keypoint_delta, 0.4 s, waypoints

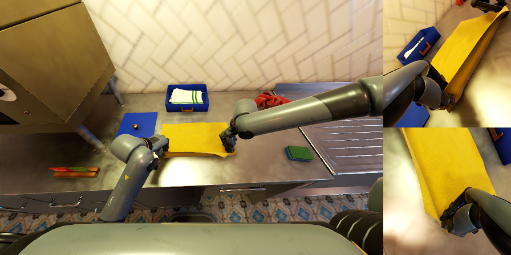R 180 527 285, 29 83 -47, -44 56 70, 0, tips 17 44 122, 24 56 126, 6 44 121, -14 43 56. L -126 528 271, 0 100 0, -44 0 -90, 0, tips 18 -36 125, 24 -50 125, 6 -46 124, -14 -42 56. Base. Head 0 52. Camera 1466, 0 78 62, 100 0 0

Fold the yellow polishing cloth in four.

R502513488499501501499501501t505526486i498478491m500493495r500500500 L501513488500499501500500501t504463483i499517492m500512491r500500500
